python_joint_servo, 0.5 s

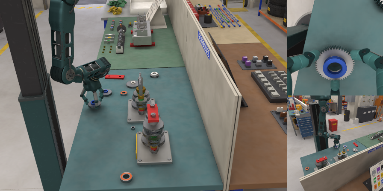R joints -47 -19 103 36 -101 66, 133 150 34, -1 0 -100, 95 -30 -1, 62, tips 0 -39 152, 34 19 152, -35 20 152. Torso joints 828. Base. Camera 201 -1336 914, 12 86 -50, 99 -16 -4
arm.servo_j([-0.812, -0.334, 1.794, 0.635, -1.770, 1.148])
arm.gripper.move(0.062)
arm.move_thumb(0.000, -0.039, 0.152)
arm.move_index(0.034, 0.019, 0.152)
arm.move_middle(-0.035, 0.020, 0.152)
torso.move(0.828)
base.move(0.000, 0.000, 0.000)

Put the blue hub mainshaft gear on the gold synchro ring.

arm.servo_j([-0.512, -0.297, 2.063, 0.711, -1.843, 1.552])
arm.gripper.move(0.047)
arm.move_thumb(0.000, -0.014, 0.143)
arm.move_index(0.004, 0.002, 0.138)
arm.move_middle(-0.004, 0.002, 0.138)
